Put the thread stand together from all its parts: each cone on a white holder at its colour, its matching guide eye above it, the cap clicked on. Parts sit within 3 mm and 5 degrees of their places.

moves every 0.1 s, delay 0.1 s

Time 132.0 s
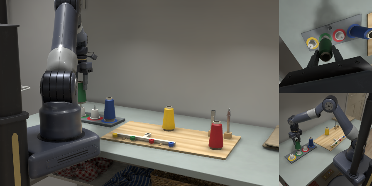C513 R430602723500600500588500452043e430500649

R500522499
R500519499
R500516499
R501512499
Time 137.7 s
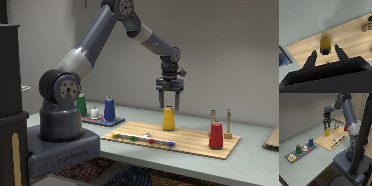C513 R532611672500600500588500452062e479502629

R499512499
R499509500
hold
hold
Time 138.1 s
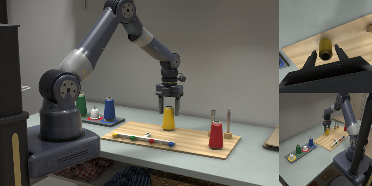C513 R532615672500600500588500452062e480504630

hold
R500499499
R500499499500500500476
hold
hold
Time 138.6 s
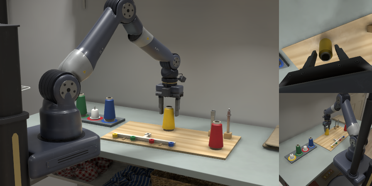C513 R532615672500600500588500452050e480504630

hold
hold
hold
R500500499500500500493
R500500499500500500504
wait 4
R499491499
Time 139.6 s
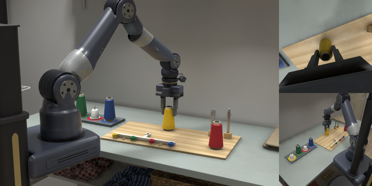C513 R532615672500600500588500452043e480504630

R498480500
R494465502
R488455505
R478454510
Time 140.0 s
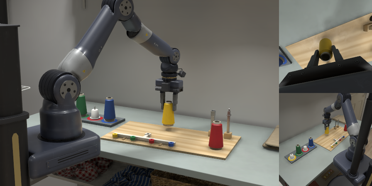C513 R530604673500600500588500452043e475498627

R469460515
R462469518
R458477520
R454485522
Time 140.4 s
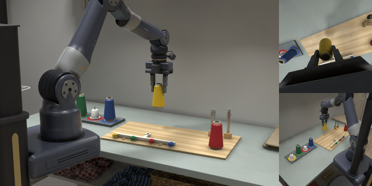C513 R514587681501600500588499452043e463491625

R453490523
R453492523
R452493523
R452493523
